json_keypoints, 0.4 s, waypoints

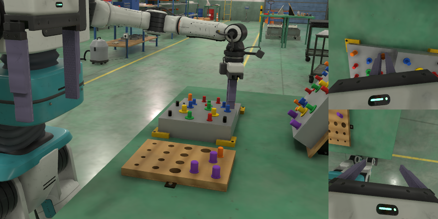R 287 -310 244, 0 0 -100, 0 -100 0, 128. L 507 444 45, 0 0 -100, 26 -97 0, 13. Base. Camera 618 -824 413, -25 92 -29, 96 27 3
{"right": {"points": [286.8, -310.3, 364.3, 287.1, -236.1, 244.4, 287.0, -384.1, 244.1]}, "left": {"points": [506.3, 443.6, 165.1, 511.2, 427.6, 45.0, 502.5, 459.9, 45.1]}, "base": [0.0, 0.0, 0.000]}

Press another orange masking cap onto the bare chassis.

{"right": {"points": [289.0, -308.6, 364.1, 289.0, -234.6, 244.1, 289.0, -382.6, 244.1]}, "left": {"points": [506.6, 443.9, 166.1, 512.6, 421.6, 46.2, 500.7, 465.4, 46.0]}, "base": [0.0, 0.0, -0.001]}
